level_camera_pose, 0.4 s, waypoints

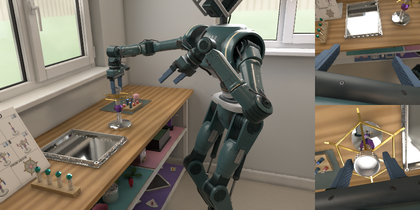R -237 442 1530, 0 100 0, -37 0 -93, 62. L 39 305 1170, -69 68 23, 53 27 80, 110. Base. Camera 660, -1 33 94, 100 3 0
R441611633500600500463500407062 L510576543431568523553527580110 B500500500

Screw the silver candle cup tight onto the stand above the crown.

R441611633500600500545500411062
